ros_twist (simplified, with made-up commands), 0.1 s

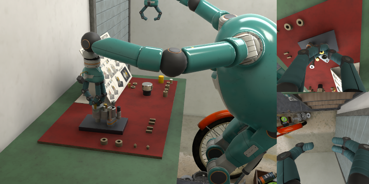R 540 -526 297, 1 0 -100, 100 1 1, 42, tips 0 -30 129, 12 29 130, -12 29 130. L 613 401 129, 0 -1 -100, 94 -35 0, 0, tips 0 10 144, 12 6 140, -12 -11 147. Base. Camera 262 1387 610, 16 -91 -39, -98 -19 2

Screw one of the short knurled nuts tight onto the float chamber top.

right_twist: {linear: {x: 0.000, y: 0.000, z: 0.000}, angular: {x: 0.00, y: 0.00, z: 0.00}}
right_gripper: {position: 0.042}
right_thumb: {thumb_x: 0.000, thumb_y: 0.000, thumb_z: 0.000}
right_index: {index_x: 0.000, index_y: 0.000, index_z: 0.000}
right_middle: {middle_x: 0.000, middle_y: 0.000, middle_z: 0.000}
left_twist: {linear: {x: -0.004, y: 0.003, z: 0.000}, angular: {x: -0.01, y: 0.01, z: -0.25}}
left_gripper: {position: 0.000}
left_thumb: {thumb_x: 0.000, thumb_y: 0.000, thumb_z: 0.000}
left_index: {index_x: 0.000, index_y: 0.000, index_z: 0.000}
left_middle: {middle_x: 0.000, middle_y: 0.000, middle_z: 0.000}
cmd_vel: {linear: {x: 0.000, y: 0.000}, angular: {z: 0.00}}
